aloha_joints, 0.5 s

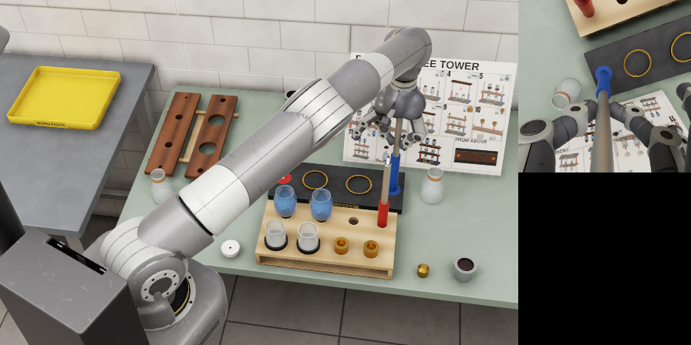R joints 25 67 34 52 -56 81 -110, 783 -135 206, 0 0 -100, -1 100 0, 9, tips 0 -19 175, 30 95 176, 0 13 178, -30 95 176. Torso joints 832. Base. Camera -383 -606 1451, 54 41 -74, 55 -83 -7
[0.433, 1.176, 0.589, 0.906, -0.985, 1.416, -1.927, 0.06, 0.000, -0.019, 0.175, 0.030, 0.095, 0.176, 0.000, 0.013, 0.178, -0.030, 0.095, 0.176, 0.832, 0.000, 0.000, 0.000]

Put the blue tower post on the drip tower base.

[0.382, 1.146, 0.450, 0.908, -0.833, 1.378, -0.969, 0.00, 0.000, 0.001, 0.165, 0.030, 0.095, 0.176, 0.000, -0.019, 0.160, -0.030, 0.095, 0.176, 0.832, 0.000, 0.000, 0.000]
